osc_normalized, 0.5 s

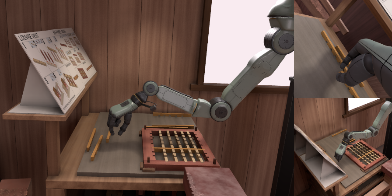R 798 -16 81, 20 -12 -97, 92 36 14, 6, tips 19 38 149, 21 74 150, 8 52 90, -13 48 80. Base. Camera 764 1267 592, -8 -96 -26, -100 7 5

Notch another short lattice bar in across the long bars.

[0.526, -0.178, -0.016, 0.022, -0.073, -0.533, 0.89, 0.000, 0.000, 0.000, 0.000, 0.000, 0.000, 0.000, 0.000, 0.000, 0.000, 0.000, 0.000, 0.000, 0.000, 0.000]
